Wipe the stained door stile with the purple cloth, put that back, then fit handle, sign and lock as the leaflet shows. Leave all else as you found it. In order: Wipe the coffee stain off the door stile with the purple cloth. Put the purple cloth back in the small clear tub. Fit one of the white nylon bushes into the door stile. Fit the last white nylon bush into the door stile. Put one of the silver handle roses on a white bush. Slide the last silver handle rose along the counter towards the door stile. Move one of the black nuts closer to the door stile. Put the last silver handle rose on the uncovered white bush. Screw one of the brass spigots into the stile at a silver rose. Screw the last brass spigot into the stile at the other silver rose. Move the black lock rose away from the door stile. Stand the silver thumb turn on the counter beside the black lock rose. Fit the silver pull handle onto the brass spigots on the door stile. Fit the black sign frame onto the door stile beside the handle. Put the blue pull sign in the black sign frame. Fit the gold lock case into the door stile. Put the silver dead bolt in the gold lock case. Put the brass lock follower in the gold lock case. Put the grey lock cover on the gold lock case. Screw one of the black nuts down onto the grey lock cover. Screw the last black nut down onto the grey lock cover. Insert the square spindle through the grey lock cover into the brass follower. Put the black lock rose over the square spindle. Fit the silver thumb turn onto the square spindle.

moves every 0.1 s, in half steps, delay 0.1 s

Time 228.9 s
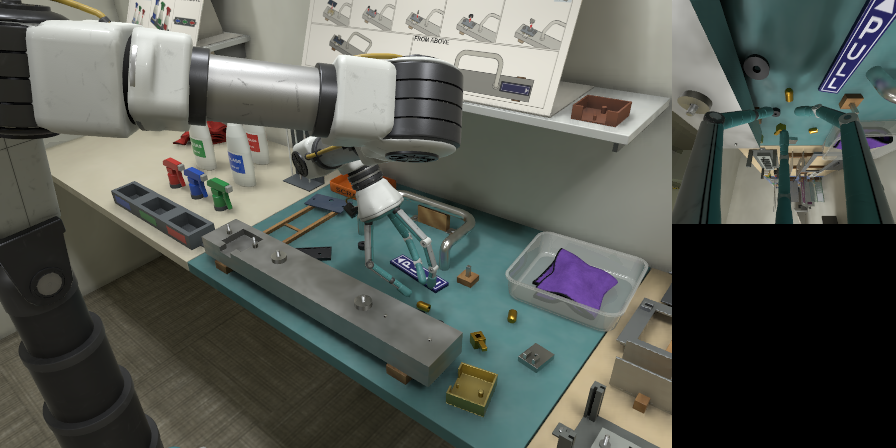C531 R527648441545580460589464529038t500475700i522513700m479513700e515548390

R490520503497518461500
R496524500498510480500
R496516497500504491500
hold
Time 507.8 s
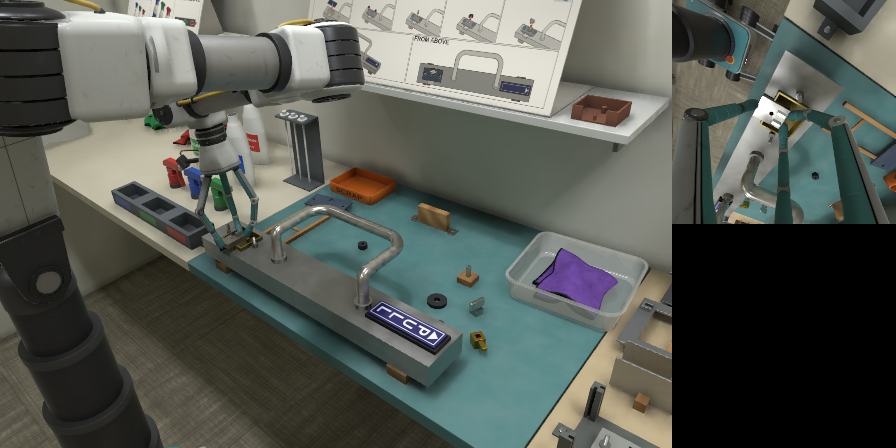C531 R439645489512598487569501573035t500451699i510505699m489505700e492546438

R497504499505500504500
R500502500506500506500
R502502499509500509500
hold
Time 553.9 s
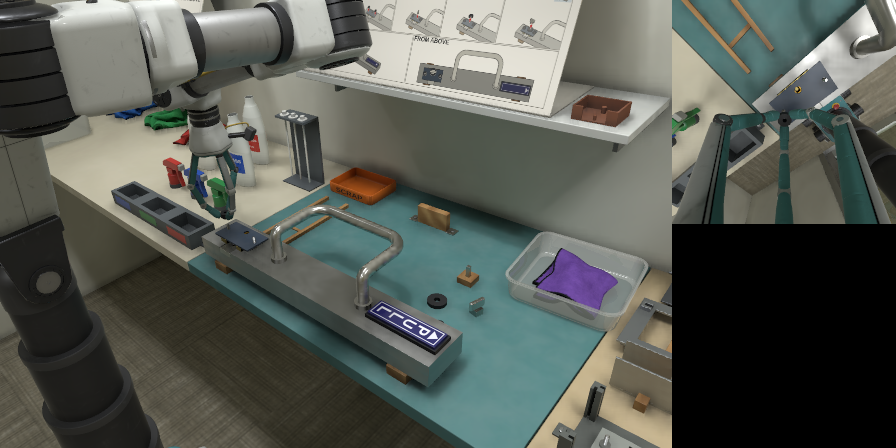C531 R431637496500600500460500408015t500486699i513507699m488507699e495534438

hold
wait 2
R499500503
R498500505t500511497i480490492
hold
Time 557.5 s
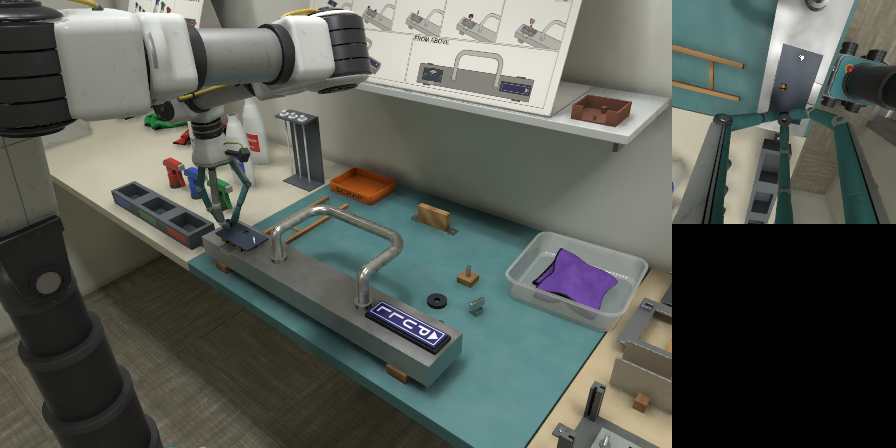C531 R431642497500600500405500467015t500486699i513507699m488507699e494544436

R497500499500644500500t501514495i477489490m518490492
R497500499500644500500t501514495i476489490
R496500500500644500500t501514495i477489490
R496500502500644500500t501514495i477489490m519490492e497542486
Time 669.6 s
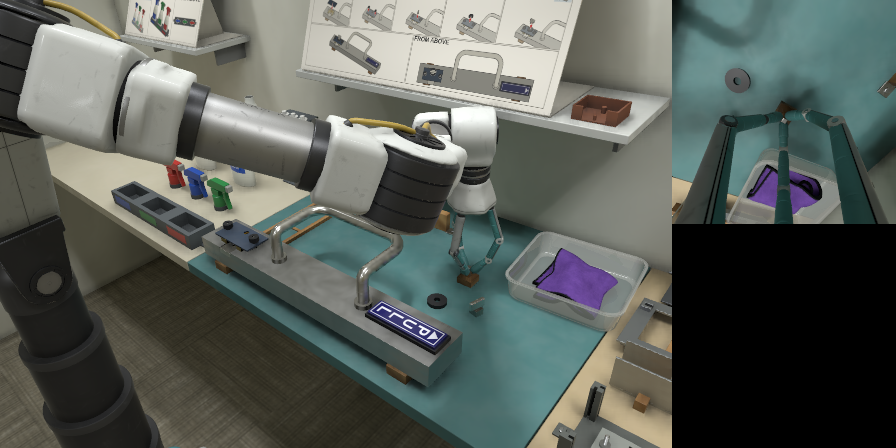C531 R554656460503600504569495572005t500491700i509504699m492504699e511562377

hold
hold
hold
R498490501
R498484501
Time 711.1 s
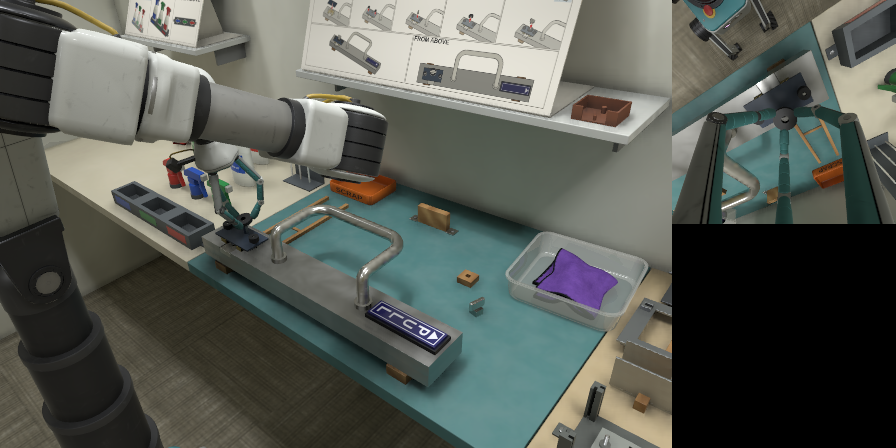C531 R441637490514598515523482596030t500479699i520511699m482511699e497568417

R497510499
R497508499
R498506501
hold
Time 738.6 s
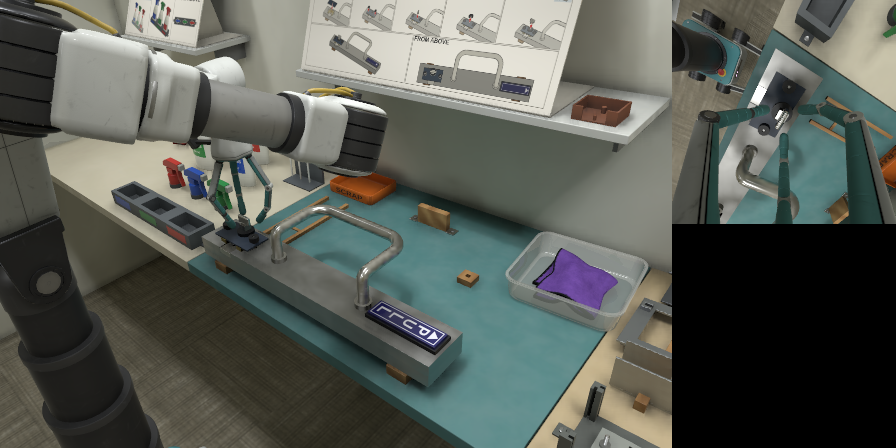C531 R442637492500600500569500572049t500468699i527515699m473515699e498565419

R521432497
R529414498
R533404498
R530414497
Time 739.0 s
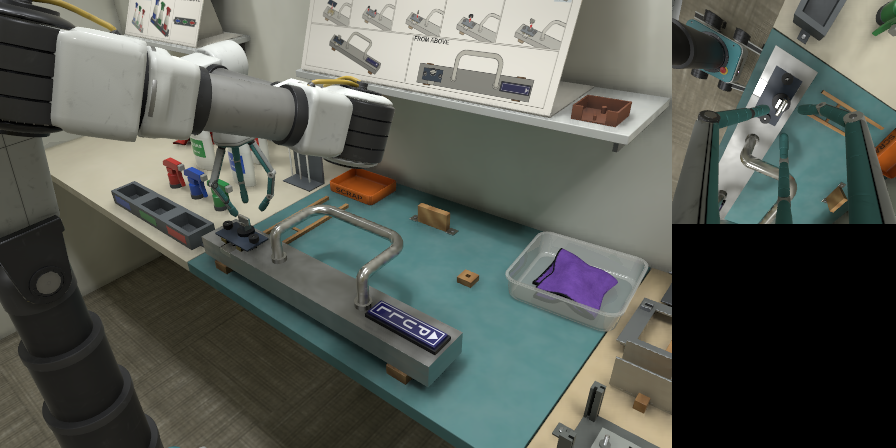C531 R446626491500600500569500572049t500468699i527515699m473515699e501560418

R524430498
R515454499
hold
hold
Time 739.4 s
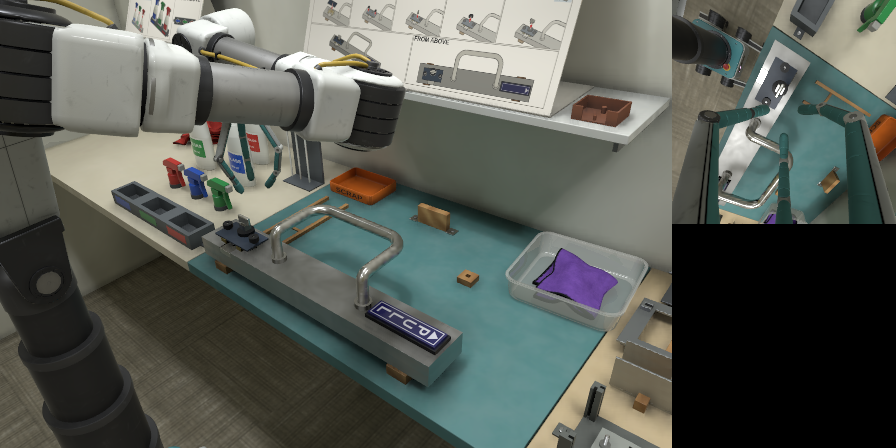C531 R450616491500600500569500572049t500468699i527515699m473515699e503555418

hold
hold
hold
hold
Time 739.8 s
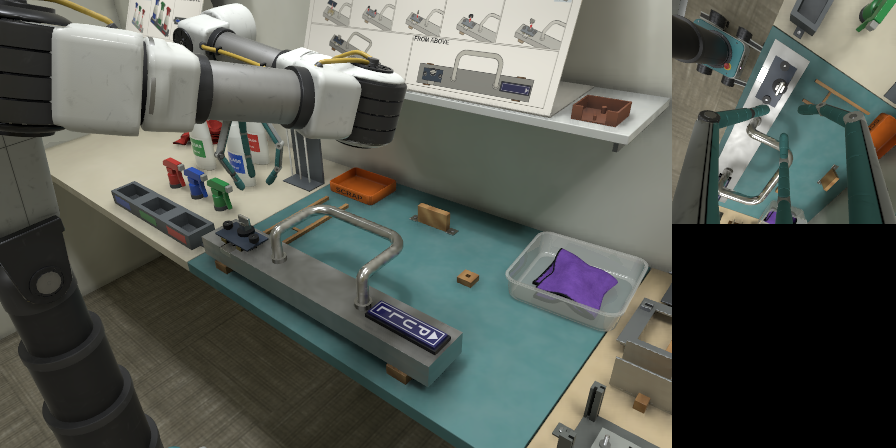C531 R451615491500600500569500572049t500468699i527515699m473515699e503555418

hold
hold
hold
hold
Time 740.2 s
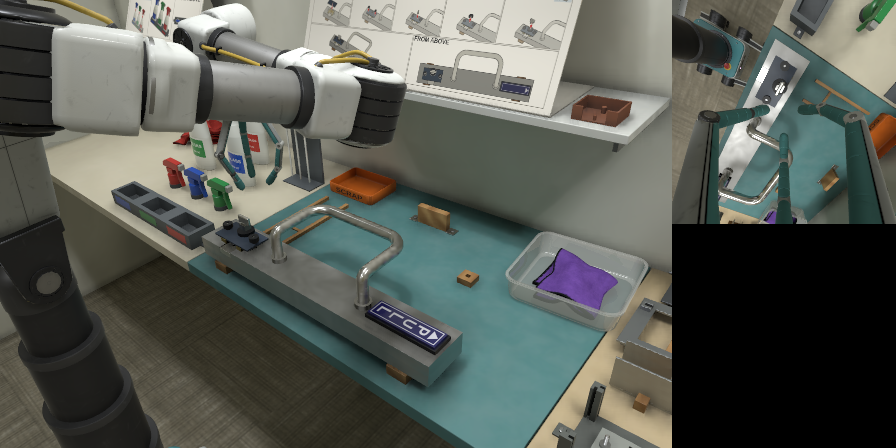C531 R451615491500600500569500572049t500468699i527515699m473515699e503555418

done
